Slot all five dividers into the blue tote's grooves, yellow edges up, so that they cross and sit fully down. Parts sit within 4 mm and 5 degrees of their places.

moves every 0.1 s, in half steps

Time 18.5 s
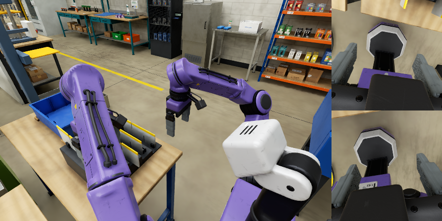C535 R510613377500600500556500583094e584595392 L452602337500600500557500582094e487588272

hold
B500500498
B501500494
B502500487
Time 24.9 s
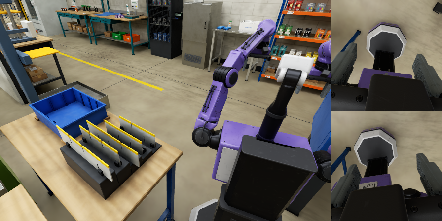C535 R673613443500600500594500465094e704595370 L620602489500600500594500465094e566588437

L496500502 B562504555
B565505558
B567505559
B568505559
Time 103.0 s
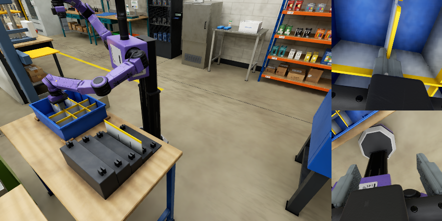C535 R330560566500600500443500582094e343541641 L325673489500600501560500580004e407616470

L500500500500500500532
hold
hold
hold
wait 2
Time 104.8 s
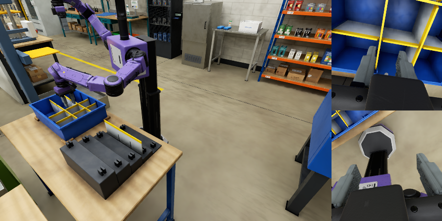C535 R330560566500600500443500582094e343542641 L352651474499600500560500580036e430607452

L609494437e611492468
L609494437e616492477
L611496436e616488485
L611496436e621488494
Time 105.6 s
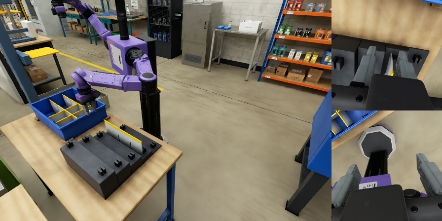C535 R330560566500600500443500582094e343542641 L391649452499600501560500580036e475602450

L609502437499500498500
L609504437
L608506438
L607506436
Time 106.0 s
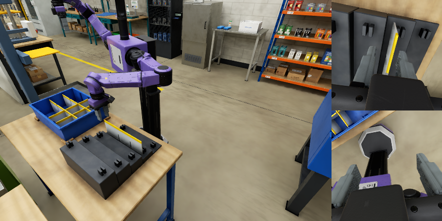C535 R330560566500600500443500582094e343542641 L411650441499600500560500580036e494596458

L606508439
L602510441e559472549
L591516449
L573518458
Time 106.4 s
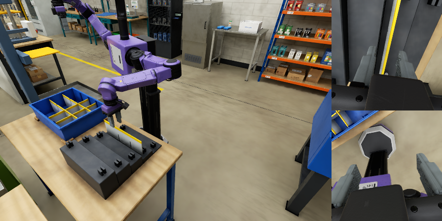C535 R330560566500600500443500582094e343541641 L433653429499600500560500580036e506591467

L548516471499500498500
L529514483
hold
L504504498
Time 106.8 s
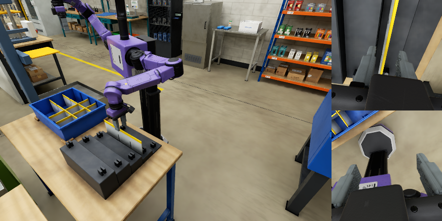C535 R330560566500600500443500582094e343541641 L438655426500600500560500580036e508590470

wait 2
L500514500
L500530500
L500542500
L500542500
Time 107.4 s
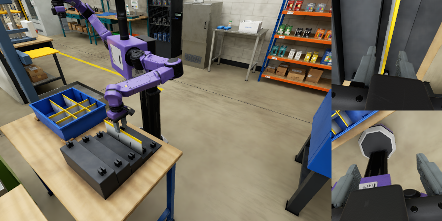C535 R330560566500600500443500582094e343541641 L438658426500600500560500580036e508590470

L500532500
L500520500
L500510500
L500504500
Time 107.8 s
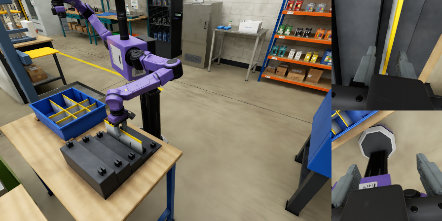C535 R330560566500600500443500582094e343541641 L438664426500600500560500580036e507591469

L500502500
hold
L500500500500500500464
hold
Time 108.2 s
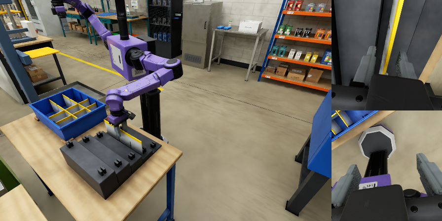C535 R330560566500600500443500582094e343541641 L438665426500600500560500580029e507591469

hold
hold
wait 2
L500488500
L500474500
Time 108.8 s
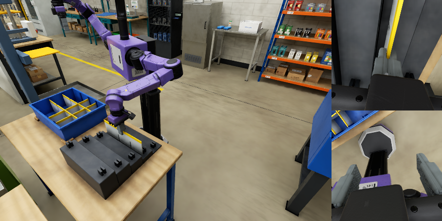C535 R330560566500600500443500582094e343541641 L438665426500600500560500580003e507591469

L498450501
L496430505
L483416511500494500500
L468414521500488500500
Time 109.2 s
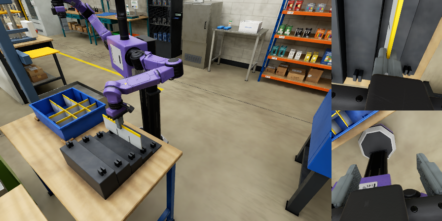C535 R330560566500600500443500582094e343541641 L437652426500600500559500581003e508590470

L447424536500480500500
L430438547502476499500
L415452557502470499500
L406460562502466499500
